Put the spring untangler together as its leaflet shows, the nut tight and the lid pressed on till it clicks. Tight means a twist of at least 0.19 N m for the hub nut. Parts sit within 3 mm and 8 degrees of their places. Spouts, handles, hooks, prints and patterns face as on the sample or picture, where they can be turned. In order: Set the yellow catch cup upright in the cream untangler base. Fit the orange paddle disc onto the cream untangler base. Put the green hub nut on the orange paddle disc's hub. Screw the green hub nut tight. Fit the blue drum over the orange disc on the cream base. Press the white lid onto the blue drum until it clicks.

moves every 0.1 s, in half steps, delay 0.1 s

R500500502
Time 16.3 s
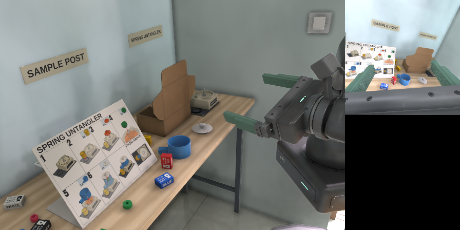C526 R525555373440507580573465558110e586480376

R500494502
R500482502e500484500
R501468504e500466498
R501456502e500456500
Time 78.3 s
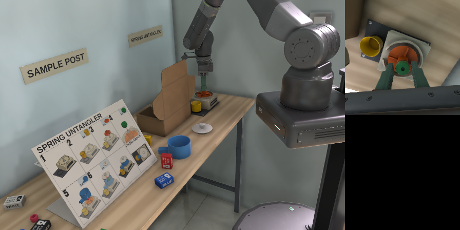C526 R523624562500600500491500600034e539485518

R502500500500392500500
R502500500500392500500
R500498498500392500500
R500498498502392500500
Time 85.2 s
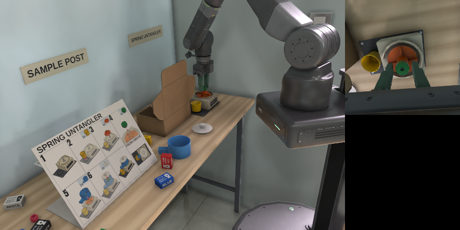C526 R523625562500600500557500582036e539486518

R500498498502408500500
R500498498500394500500
R500498498500392500500
R502498499500392500500
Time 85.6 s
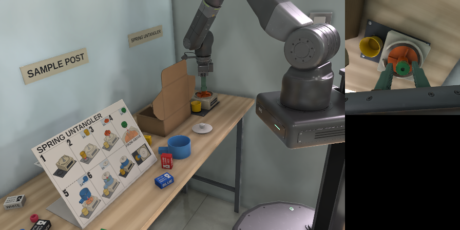C526 R523625562500600500492500600034e539485518

R502498499500392500500
R500500498500392500500
R500500498500392498500
R502498499500392498500
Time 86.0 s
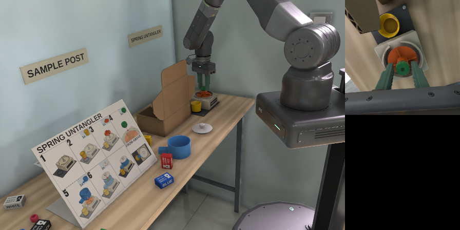C526 R523625562500600500421500562034e538486518

R502498499500392500500
R500498500500392500500
R500498500500392500500
R500498498500390500500
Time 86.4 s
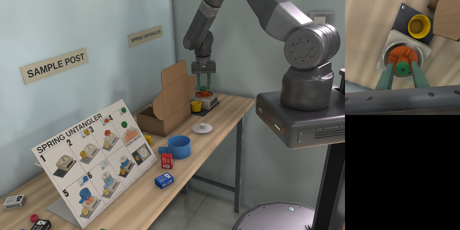C526 R523624562501600500401500484034e538486518

R502500499500390500500
R502500499500392500500
R500498498500392500500
R500498498500392500500
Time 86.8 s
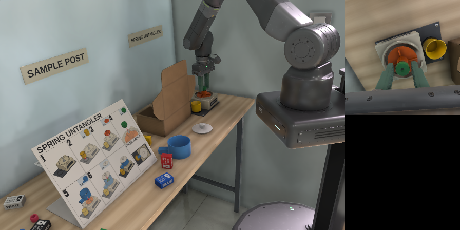C526 R523625562500600500445500416034e539486518

R500498498500392500500
R502498499502392500500
R502498499502392500500
R500498498500392500500
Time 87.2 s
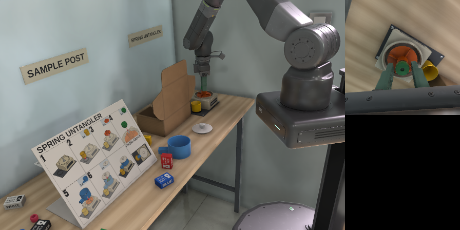C526 R523624562500600500525500403034e539485518

R500500498500392500500
R502500499500392500500
R502498499500392500500
R500498498500392500500
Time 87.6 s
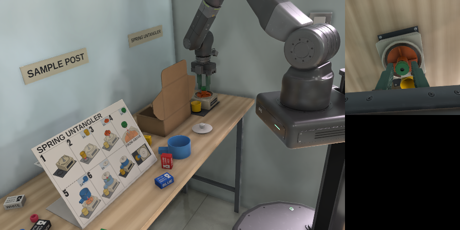C526 R523625562500600500588500452034e539486518

R500498498502390500500
R500498498502390500500
R500498498500400500500
R502500499500438500500
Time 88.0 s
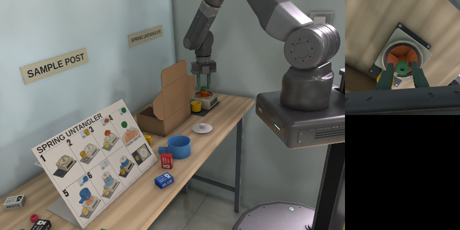C526 R523624562500600500595500532034e539485518

R502500499500478500500
hold
hold
R500498500500502500486
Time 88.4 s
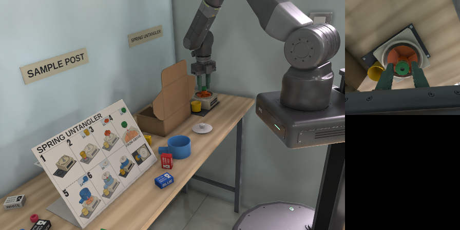C526 R523625562500600500587500549034e539486518

R500498500500504500500
R502498499500514500500
R502498499502528500500
R500498498502560500500
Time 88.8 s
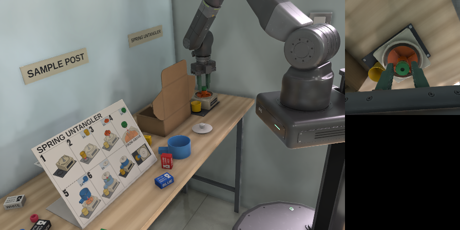C526 R523625562500600500591500542028e539485518

R500500498500592500500
R500500498500606500500
R502500499500608500493
R502500499500608500504
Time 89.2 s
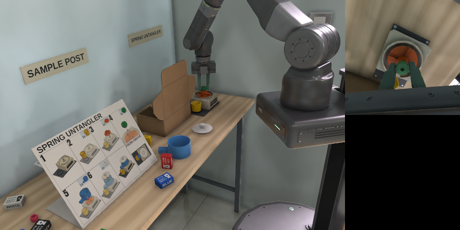C526 R523625562500600500597500475025e539486518

R502500499500608500500
R502500499500608500500
R502500499500610502500
R502500499500610502500
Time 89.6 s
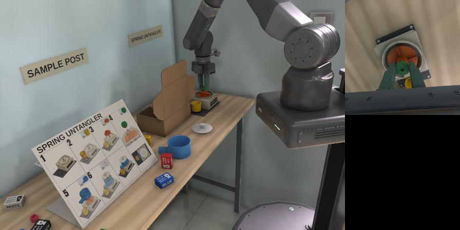C526 R523625562500600500547500412025e539486518

R502500499500608500500
R502500499500608500500
R502500499500608500500
R502500499500608500500
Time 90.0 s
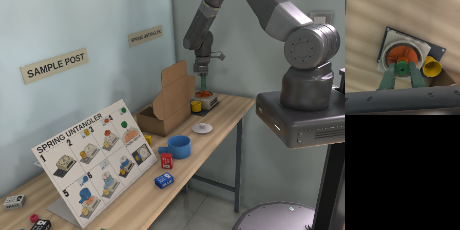C526 R523625562500600500467500406025e538486518

R502500499500604500500
R502500499500578500500
R502500499500550500500
R502500499500538502500
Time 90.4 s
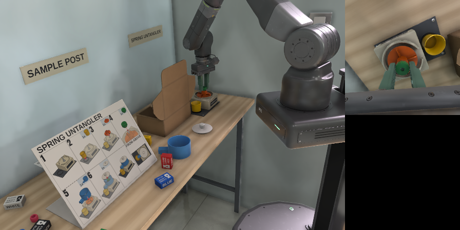C526 R523625562501600500416500446025e538486518

R502500499500536502500
R502500499500536500500
R502500499500542500500
R502500499500566500500
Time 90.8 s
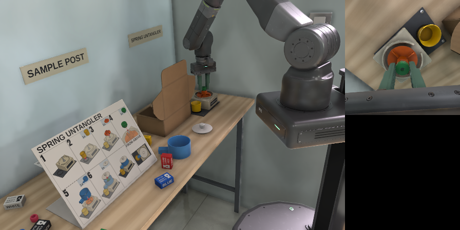C526 R523625562500600500404500472025e538486518

R502500499500594500500
R500500498500606502500
R500500498500608502500
R500500498500608500500
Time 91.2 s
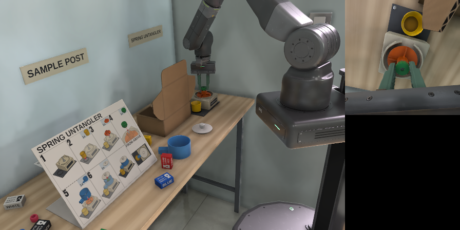C526 R523625562500600500409500541025e538486518

R500500498500608500500
R500500498500610500500
R500500498502610500500
R500500498502608500500
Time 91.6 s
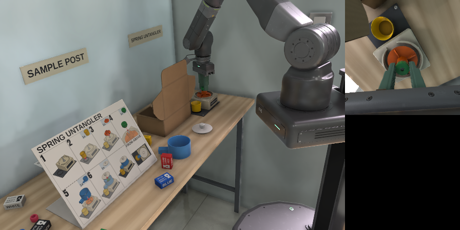C526 R523625562500600499469501595025e538486518

R500500498502608500500
R500500498502608500500
R500500498502600500500
R500500498502564500500
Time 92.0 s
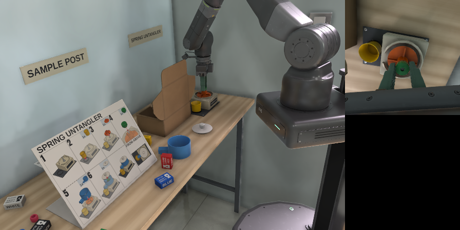C526 R523625562500600500548500588025e538486518

hold
hold
R500500498500500500500
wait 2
R500500498500498500510
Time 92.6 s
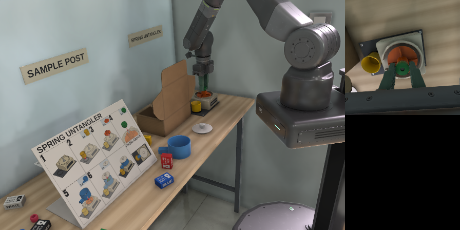C526 R523625562500600500563500577025e538486518

R500500498500496500508
R500500498500488500500
R500500498500472500500
R502498499500438500500
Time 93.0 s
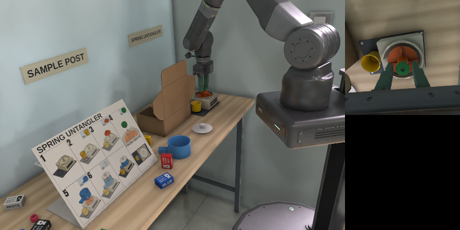C526 R523625562500600500554500584034e538486518

R502498499500408500500
R502498499502396500500
R500498498502392500500
R500498498500390500500
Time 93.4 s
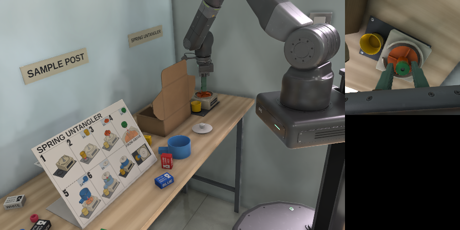C526 R523625562500600500482500598033e538486518

R500498498500390500500
R502500499500392500500
R502498499500392500500
R500498500500392498500
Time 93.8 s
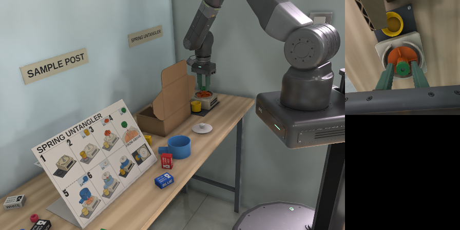C526 R523625562500600500415500553033e539486518

R500498500500392498500
R500500498500392500500
R502498499500392500500
R502498499500390500500
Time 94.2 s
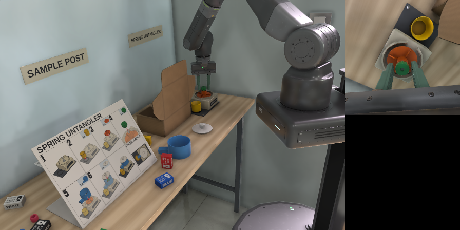C526 R523625562500600500404500474033e538486518

R500498498500390500500
R500500498500392500500
R500500498500392500500
R502498499500392500500
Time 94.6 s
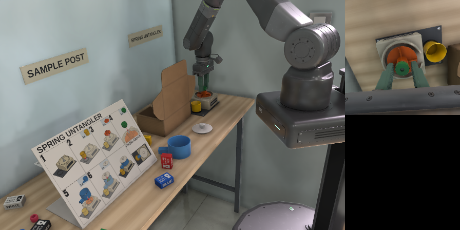C526 R523625562500600500454500411033e538486519

R502498499502392500500
R500498498502392500500
R500498498500390500500
R502498499500390498500
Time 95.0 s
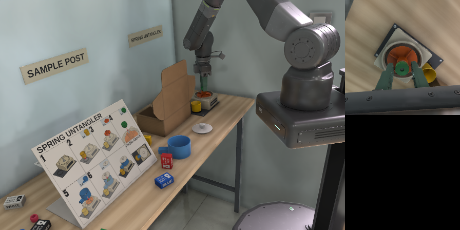C526 R523625562500600500535500406033e539486518

R502500499500392500500
R500500498500392500500
R500498500502392500500
R500498498502392500500
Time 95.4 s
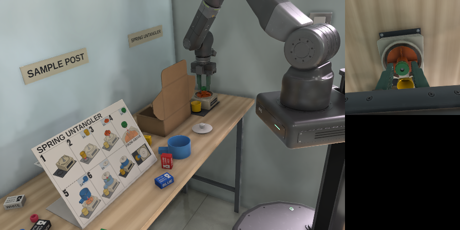C526 R523625562500600500593500462033e538486518

R502498499500392500500
R502498499500390500500
R500498498500398500500
R500498498500438500500
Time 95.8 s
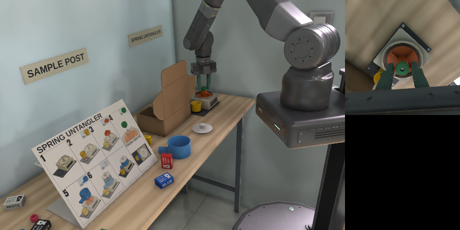C526 R523625562500600500591500541033e539486518

R500500498500478500500
hold
hold
R502498499500502500486
R502498499500506500500
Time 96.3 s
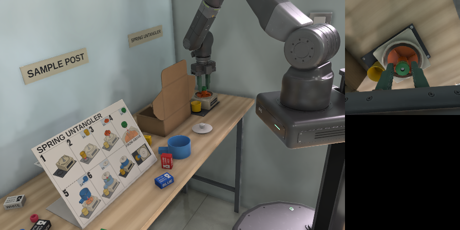C526 R523625562500600500587500550033e538486519

R500498498502514500500
R500498498502526500500
R500498498500560500500
R500498498500592500500
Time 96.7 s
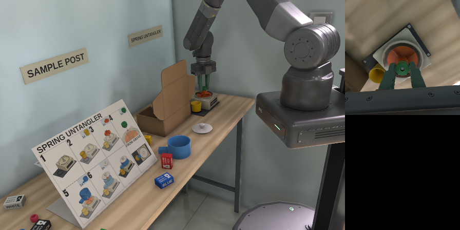C526 R523625562500600500594500534025e538486518

R502498499500606500493
R502498499500608500504
R502498499500610500500
R502498499500610502500
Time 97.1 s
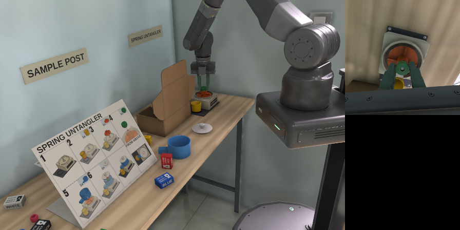C526 R523625562500600500590500457025e538486518

R502498499500608502500
R502498499500608500500
R502498499500610500500
R502498499500608500500
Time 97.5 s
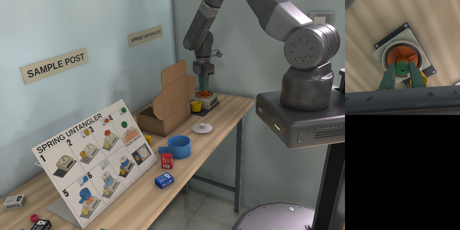C526 R523625562500600500530500405026e538486518

R502498499500582500500
R500498498500554500500
R500498498500542500500
R500498498500538500500
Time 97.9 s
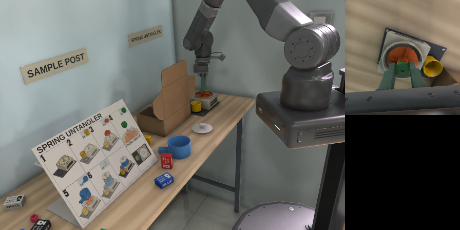C526 R523625562501600500477500403026e538486518

R500498498500538502500
R500500498500540502500
R502500499500540500500
R502500499500538500500
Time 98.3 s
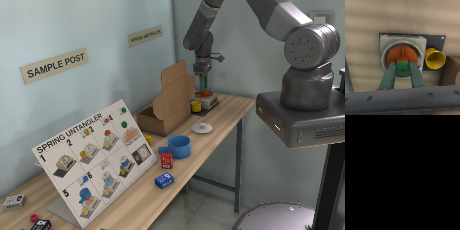C526 R523625562500600500451500413026e538486519

R500500498500538500500
R500498498500538500500
R500498498500536500500
R502498499500544500500
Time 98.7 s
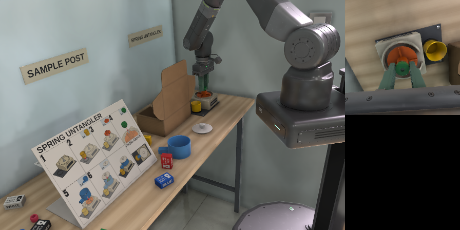C526 R523625562500600500429500429026e538486519

R502500499500570500500
R500500498500592500500
R500500498500578500500
R500498498500552500500
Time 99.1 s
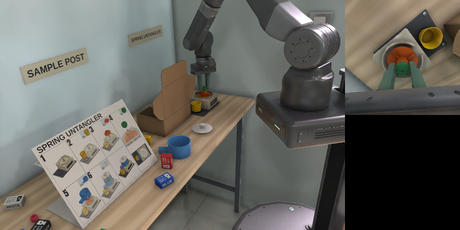C526 R523625562500600500403500474026e538486519

R500498498502542500500
R502498500502540500500
R502498499500540500500
R502498499500544500500
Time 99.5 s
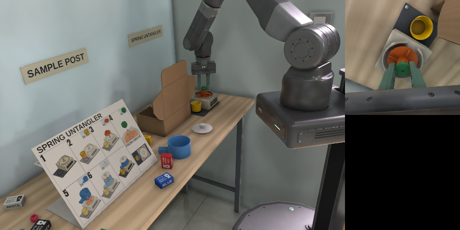C526 R523625562500600500400500504026e538486518

R502500499500568500500
R502500499500594502500
R502500499500610502500
R502498499500608500500
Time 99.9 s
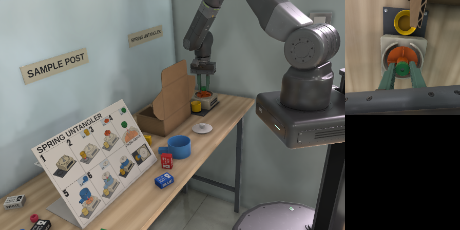C526 R523625562500600500418500557027e539486519

R502498499500580500500
R500498498500554500500
R500498498500542500500
R500500498500540500500
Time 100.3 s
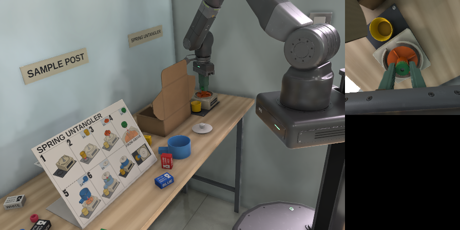C526 R523625562500600500459500591026e538486519

R502500499500538500500
R502500499500542500500
R502500499500568500500
R500500498500592500500
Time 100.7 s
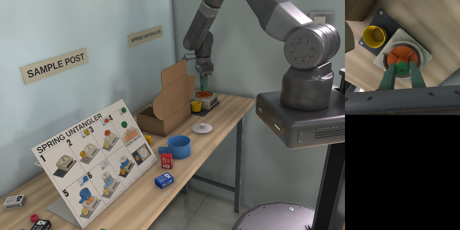C526 R523625562500600500490500599026e538486519

R500498498500580500500
R500498498502554500500
R500498498502540500500
R502498499500540500500
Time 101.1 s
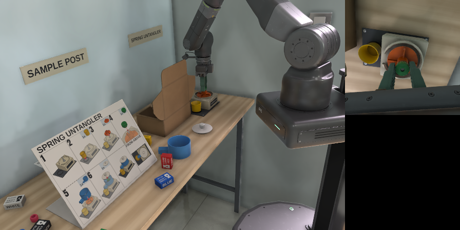C526 R523625562500600500539500592026e538486518

R502498499500540500500
R500498498500536500500
R500498498500522500500
hold
